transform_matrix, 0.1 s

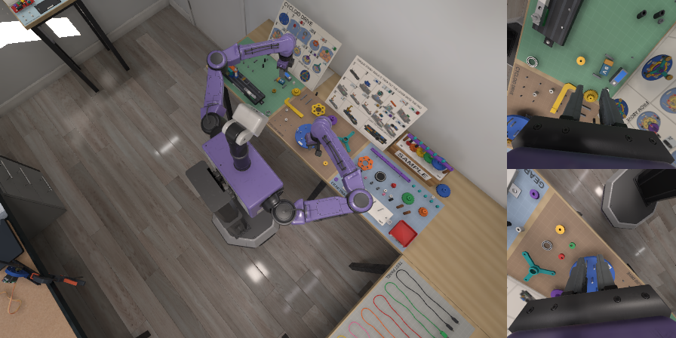R 411 -65 137, 0 0 -100, -88 48 0, 21. L 566 356 148, 0 0 -100, 90 44 0, 31. Base. Camera -97 -330 1374, 16 27 -95, 80 -60 -4
right matrix: -0.477 -0.879 -0.003 0.411 -0.879 0.477 0.000 -0.065 0.001 0.002 -1.000 0.137; gripper: 0.021
left matrix: -0.443 0.896 -0.002 0.566 0.896 0.443 0.001 0.356 0.001 -0.001 -1.000 0.148; gripper: 0.031
base: 0.000 0.000 0.000

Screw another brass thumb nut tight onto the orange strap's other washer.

right matrix: -0.477 -0.879 -0.003 0.411 -0.879 0.477 0.001 -0.065 0.001 0.003 -1.000 0.137
left matrix: -0.467 0.884 -0.002 0.563 0.884 0.467 0.001 0.357 0.001 -0.001 -1.000 0.144
